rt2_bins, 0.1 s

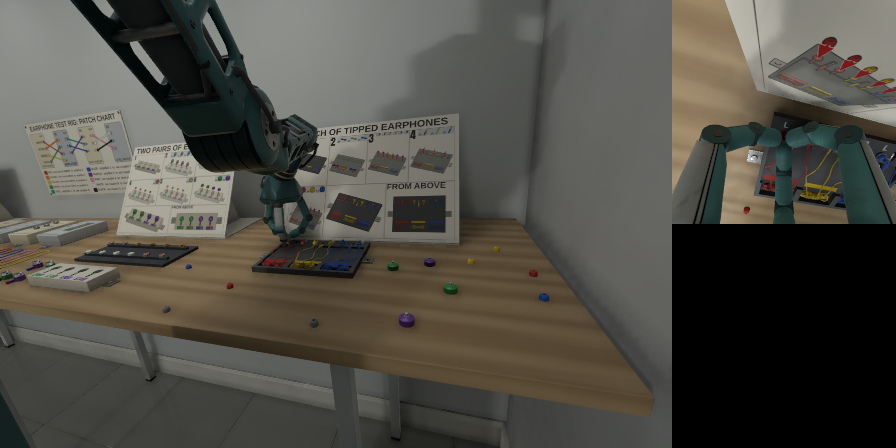R 224 509 21, 0 0 -100, 68 -73 0, 7, tips 0 -13 137, 10 6 137, -10 6 137. Base. Camera 195 -172 255, 20 93 -30, 97 -24 -10

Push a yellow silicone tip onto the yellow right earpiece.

0 128 128 129 128 128 128 227 128 128 128 128 128 128 128 128 128 128 128 128
